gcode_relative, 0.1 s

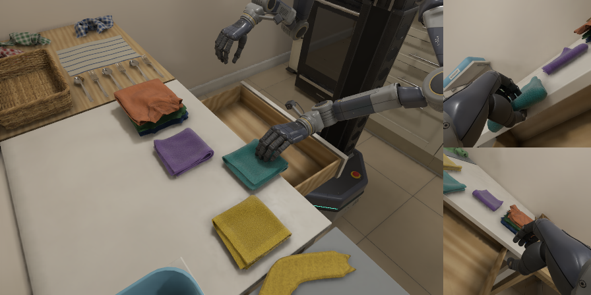R 467 -199 903, 34 5 -94, 93 13 34, 34, tips 15 22 125, 21 71 125, 4 71 125, -13 72 122, -28 74 109. L 603 159 799, 73 0 -68, -68 0 -73, 27, tips 15 -24 124, 21 -66 126, 4 -66 126, -12 -65 122, -28 -68 109. Base. Camera 1031 567 1415, -40 -58 -71, -82 57 0

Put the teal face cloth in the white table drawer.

T1 G91 G1 X0.0 Y0.0 Z0.0 A0.0 B0.0 C0.0 S33.8
T2 G91 G1 X-0.6 Y-0.2 Z0.7 A0.0 B0.0 C0.0 S17.8
T2 M100 (thumb) 0.0 -1.2 0.0
T2 M100 (index) 0.0 1.5 0.0
T2 M100 (middle) 0.0 2.0 0.0
T2 M100 (ring) 0.0 1.9 0.0
T2 M100 (little) 0.5 2.0 0.0
